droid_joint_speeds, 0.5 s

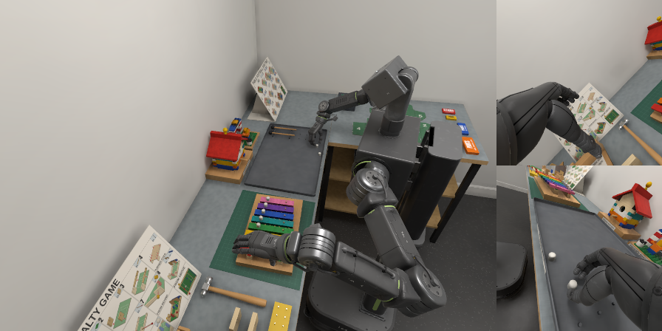R joints 53 78 -84 75 138 -61 -79, 392 -438 810, -24 17 -96, 57 82 0, 26, tips 13 20 104, 20 59 105, 5 58 105, -8 34 55, -18 33 50. L joints 105 128 -68 112 109 -69 -15, 280 551 1180, 35 0 -94, -94 0 -35, 81, tips 13 10 103, 18 -89 104, 3 -90 105, -11 -90 102, -24 -88 86. Torso joints 719. Base. Camera 65 919 1845, 38 -65 -66, -89 -45 -7

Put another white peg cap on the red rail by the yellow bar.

[-0.03, -0.02, 0.00, -0.03, 0.01, 0.02, -0.03, 0.70, 0.000, 0.004, 0.000, 0.002, -0.003, 0.000, 0.000, -0.005, 0.000, 0.000, 0.000, 0.000, 0.000, 0.000, 0.000, 0.00, 0.00, 0.00, 0.00, 0.00, 0.00, 0.00, 0.00, 0.000, 0.000, 0.000, 0.000, 0.000, 0.000, 0.000, 0.000, 0.000, 0.000, 0.000, 0.000, 0.000, 0.000, 0.000, 0.000, 0.000, 0.000, 0.000]
